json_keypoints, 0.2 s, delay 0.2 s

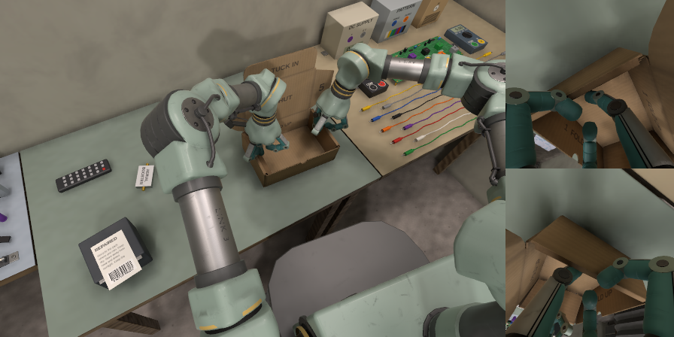R 557 -170 54, -2 26 -97, -99 -11 -1, 9, tips 0 0 147, 17 10 108, -16 10 108. L 542 19 55, 0 1 -100, 100 4 0, 10, tips 0 0 147, 17 -10 107, -17 -9 108. Base. Camera 93 215 763, 49 -18 -85, -34 -94 1
{"right": {"points": [558.6, -200.4, 169.7, 571.2, -167.8, 54.0, 542.0, -171.2, 53.6], "thumb": [0.0, 0.2, 146.7], "index": [16.6, 9.5, 108.3], "middle": [-16.2, 9.6, 108.1]}, "left": {"points": [541.5, 18.0, 175.1, 556.4, 19.2, 55.1, 526.6, 18.0, 55.1], "thumb": [0.0, 0.3, 146.9], "index": [16.5, -9.7, 107.3], "middle": [-16.7, -9.4, 108.2]}, "base": [0.0, 0.0, 0.000]}

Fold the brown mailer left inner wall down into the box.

{"right": {"points": [558.6, -200.6, 159.1, 572.8, -167.4, 43.5, 539.5, -170.8, 43.2], "thumb": [0.0, 0.5, 147.0], "index": [21.5, 11.5, 118.2], "middle": [-16.0, 9.2, 107.7]}, "left": {"points": [543.3, -10.7, 163.9, 555.7, 22.8, 48.4, 526.8, 20.2, 48.2], "thumb": [0.0, -0.1, 146.8], "index": [14.7, -9.2, 110.1], "middle": [-17.0, -9.8, 107.8]}}
